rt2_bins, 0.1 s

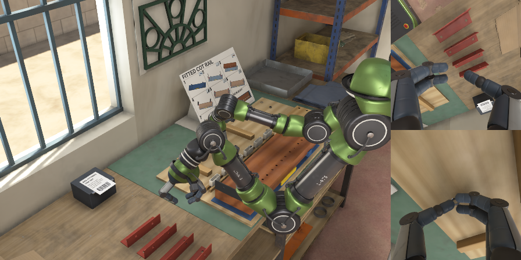R 694 4 35, 0 0 -100, -92 39 0, 1, tips 0 -11 130, 12 7 131, -12 7 131. L 470 500 195, 6 5 -100, 55 83 7, 26, tips 0 22 129, 12 -21 130, -12 -21 130. Base. Camera -137 1187 1033, 53 -66 -54, -79 -62 -2

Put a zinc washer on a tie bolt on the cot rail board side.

0 115 144 133 128 128 140 255 128 128 128 128 128 128 128 128 128 128 128 128 128 128 128 202 128 128 128 128 128 128 128 128 128 128 128 128
